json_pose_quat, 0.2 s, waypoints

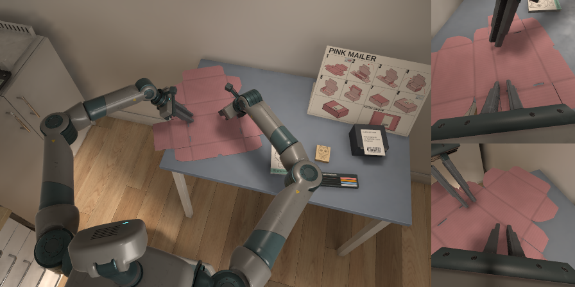R 809 -56 36, 33 47 -82, 82 -58 0, 20. L 755 84 20, 20 -54 -82, -94 -33 0, 20. Base. Camera -22 -260 1207, 49 15 -86, 24 -97 -3
{"right": {"position": [0.809, -0.056, 0.036], "rotation": [0.139, -0.847, -0.439, -0.265], "gripper": 0.020}, "left": {"position": [0.755, 0.084, 0.020], "rotation": [0.174, 0.778, -0.550, 0.249], "gripper": 0.020}, "base": [0.000, 0.000, 0.000]}

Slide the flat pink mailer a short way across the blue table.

{"right": {"position": [0.810, -0.056, 0.022], "rotation": [0.137, -0.847, -0.438, -0.267]}, "left": {"position": [0.754, 0.084, 0.015], "rotation": [0.173, 0.779, -0.550, 0.246]}}
